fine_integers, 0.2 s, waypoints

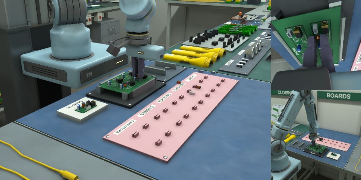R 408 -87 41, -1 -1 -100, 100 1 -1, 7. Base. Camera 839 -766 319, -50 78 -38, 84 54 0
40813,-8746,4090,22126,22296,-145,713,0,0,0

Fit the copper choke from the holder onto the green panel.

40913,-8740,4090,22201,22177,-193,0,3,-5,0
